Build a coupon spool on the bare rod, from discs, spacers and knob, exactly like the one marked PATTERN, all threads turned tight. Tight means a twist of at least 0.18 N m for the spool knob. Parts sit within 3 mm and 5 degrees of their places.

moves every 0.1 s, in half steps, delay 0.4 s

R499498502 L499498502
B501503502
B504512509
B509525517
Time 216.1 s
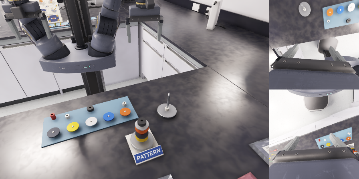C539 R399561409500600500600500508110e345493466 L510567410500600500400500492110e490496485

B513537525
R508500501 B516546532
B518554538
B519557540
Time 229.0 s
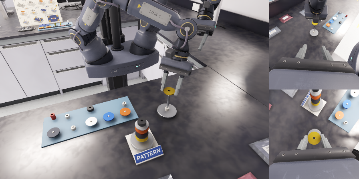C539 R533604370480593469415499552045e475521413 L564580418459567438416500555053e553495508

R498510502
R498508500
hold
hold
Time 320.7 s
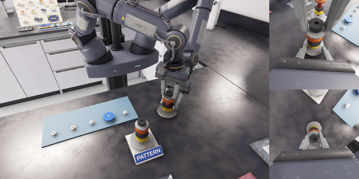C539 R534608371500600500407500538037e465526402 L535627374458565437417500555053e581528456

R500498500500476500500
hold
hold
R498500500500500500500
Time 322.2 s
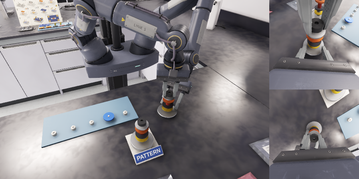C539 R534608371500600500402500522027e465527401 L535627374458565437417500555053e581528456

R496500500500604500500
R496500500500604500500
R496500500500604500500
R496500500500602500500
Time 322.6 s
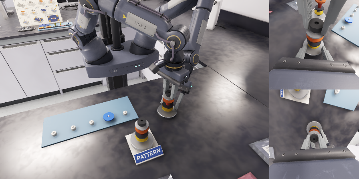C539 R534608371500600500446500584027e467524405 L535627374458565437417500555053e581528456

R496500502500602500500
R496500502500602500500
R496500502500604500500
R496500502500602500500
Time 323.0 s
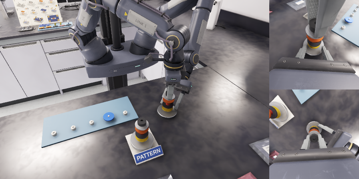C539 R534608371500600500521500598027e471522409 L535627374458565437417500555053e581528456

R496500502500602500500
R496500502500604500500
R496500502500602500500
R496500502500604500500
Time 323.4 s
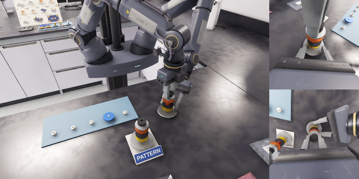C539 R534608371500600500583500555027e474520413 L535627374458565437417500555053e581528456

R496500502500602500500
R496500502500596500500
R498500502500584500500
R498500502500566500500
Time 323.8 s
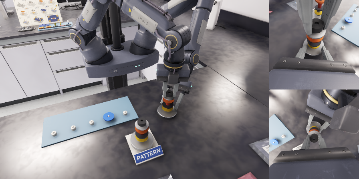C539 R534608371500600500598500482027e478520418 L535627374458565437417500555053e581528456

R498500502500546500500
R498500502500526500500
hold
R498500500
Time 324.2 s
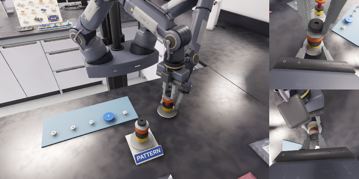C539 R534608371500600500564500423027e482520422 L535627374458565437417500555053e581528456

hold
R498500500500502500523
hold
hold
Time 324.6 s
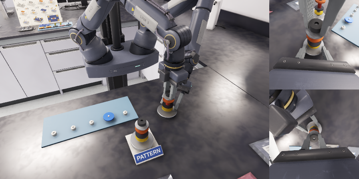C539 R534608371500600500547500412027e483520423 L535627374458565437417500555053e581528456

hold
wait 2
R498496502 L502518504
R498480502 L502504504
R498460500 L506488510
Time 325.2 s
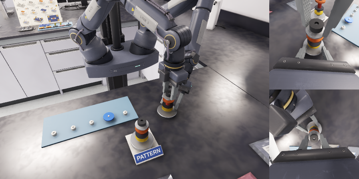C539 R534608371500600500546500411047e483520423 L535627374458565437417500555053e581528456

R498440500 L513472525
R496426504 L524464545
R498420504 L535462560
R498428502 L539464564
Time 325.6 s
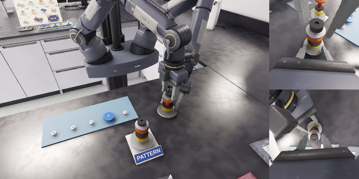C539 R534607371500600500546500411050e483519423 L536627374458566437417500555053e580528456

R498444500 L541464566
R496464500 L537466562
R496482500 L528474549
L518482533
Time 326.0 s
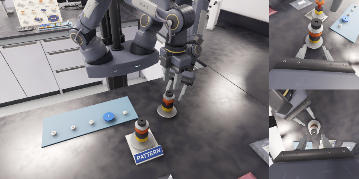C539 R534592371500600500546500411050e480515425 L541621383459567438416500555053e577518464

L509490518
hold
hold
R498498502
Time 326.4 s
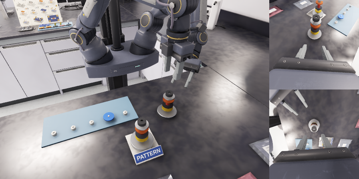C539 R534583371500600500546500411050e478514426 L550614395459567438416500555053e574510476

hold
hold
hold
hold
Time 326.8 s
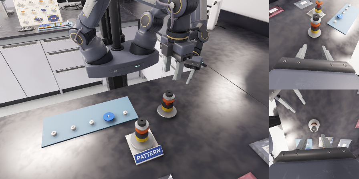C539 R534583371500600500546500411050e478514426 L551612398459567438416500555053e573508478

hold
hold
hold
hold
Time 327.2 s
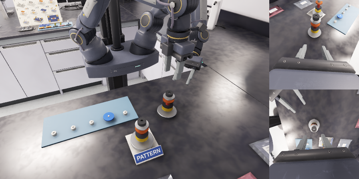C539 R534583371500600500546500411050e478514426 L551612398459567438416500555053e573508478

hold
hold
hold
hold
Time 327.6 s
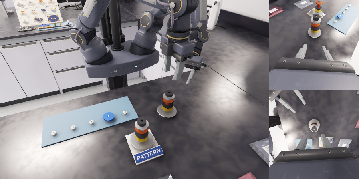C539 R534583371500600500546500411050e478514426 L551612398459567438416500555053e573508478

done
